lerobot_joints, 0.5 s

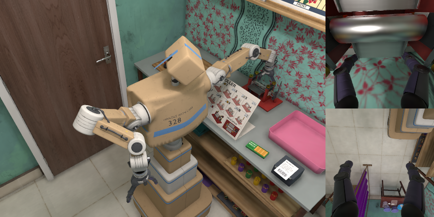R joints -13 134 16 133 -56 28 64, 274 -383 229, 0 0 -100, 0 100 0, 126, tips 0 -74 146, 0 74 147. L joints 16 104 -89 49 -21 41 72, 28 849 95, 0 20 -98, -100 1 0, 105, tips 0 62 146, 0 -60 147. Torso joints 503. Base. Camera 842 -670 1345, -59 42 -69, 60 80 -2
{"right_j1.pos": -13.1, "right_j2.pos": 134.0, "right_j3.pos": 16.1, "right_j4.pos": 133.1, "right_j5.pos": -56.3, "right_j6.pos": 27.6, "right_j7.pos": 63.6, "right_grip.pos": 100, "right_thumb_x.pos": 0.0, "right_thumb_y.pos": -74.4, "right_thumb_z.pos": 146.1, "right_index_x.pos": 0.0, "right_index_y.pos": 73.6, "right_index_z.pos": 146.7, "left_j1.pos": 15.8, "left_j2.pos": 104.0, "left_j3.pos": -88.5, "left_j4.pos": 49.3, "left_j5.pos": -21.2, "left_j6.pos": 41.0, "left_j7.pos": 72.4, "left_grip.pos": 83, "left_thumb_x.pos": 0.0, "left_thumb_y.pos": 62.2, "left_thumb_z.pos": 146.5, "left_index_x.pos": 0.0, "left_index_y.pos": -59.6, "left_index_z.pos": 147.1, "t1.pos": 503.0, "forward.pos": 0.0, "left.pos": 0.0, "turn_left.pos": 0.0}

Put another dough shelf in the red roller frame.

{"right_j1.pos": -13.1, "right_j2.pos": 134.0, "right_j3.pos": 16.1, "right_j4.pos": 133.1, "right_j5.pos": -56.3, "right_j6.pos": 27.6, "right_j7.pos": 63.7, "right_grip.pos": 100, "right_thumb_x.pos": 0.0, "right_thumb_y.pos": -74.4, "right_thumb_z.pos": 146.1, "right_index_x.pos": 0.0, "right_index_y.pos": 73.6, "right_index_z.pos": 146.8, "left_j1.pos": 15.7, "left_j2.pos": 103.8, "left_j3.pos": -88.4, "left_j4.pos": 49.0, "left_j5.pos": -21.3, "left_j6.pos": 41.1, "left_j7.pos": 72.4, "left_grip.pos": 98, "left_thumb_x.pos": 0.0, "left_thumb_y.pos": 71.2, "left_thumb_z.pos": 145.7, "left_index_x.pos": 0.0, "left_index_y.pos": -69.4, "left_index_z.pos": 146.8, "t1.pos": 503.0, "forward.pos": 0.2, "left.pos": 0.0, "turn_left.pos": 0.0}
